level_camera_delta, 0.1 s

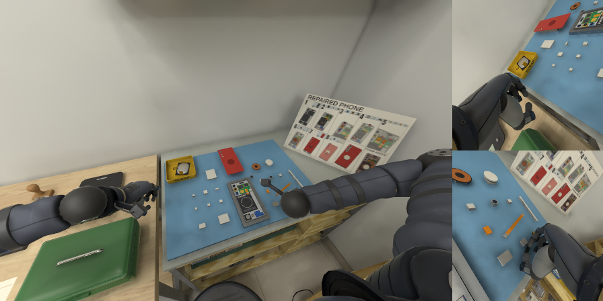R 253 568 287, 3 100 3, 71 -4 70, 7, tips 18 31 106, 18 62 108, 6 43 71, -10 40 63, -21 39 57. L -258 490 254, 0 100 0, -20 0 -98, 6, tips 18 -32 106, 18 -61 108, 7 -43 74, -10 -40 66, -21 -39 59. Base. Camera 1458, 0 68 73, 100 0 0

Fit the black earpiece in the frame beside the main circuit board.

R500497500500500500496t500502499i500497499m500500498r500500498l500500498 L500500500500500500501t500500500i500500500m500500500r500500500l500500500 B500500500
